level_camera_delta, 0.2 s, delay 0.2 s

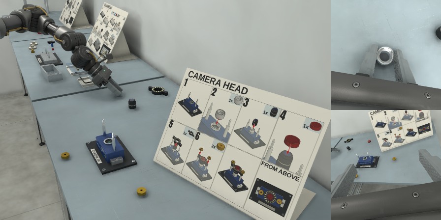R -317 241 428, 70 30 65, 67 6 -74, 110. L -204 571 1301, 69 72 -4, -6 0 -100, 29. Camera 1414, 0 45 89, 100 0 0

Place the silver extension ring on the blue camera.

R500500500500500500500 L503455451500512501471
